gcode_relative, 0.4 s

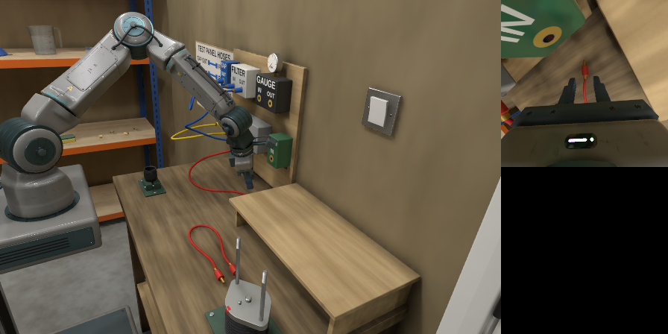R 621 -88 84, 30 11 -95, -48 -84 -25, 33. Camera 127 -888 582, 47 77 -43, 86 -51 5

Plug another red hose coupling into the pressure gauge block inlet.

G91 G1 X11.6 Y7.0 Z-43.2 A0.6 B0.7 C-0.8 S26.4
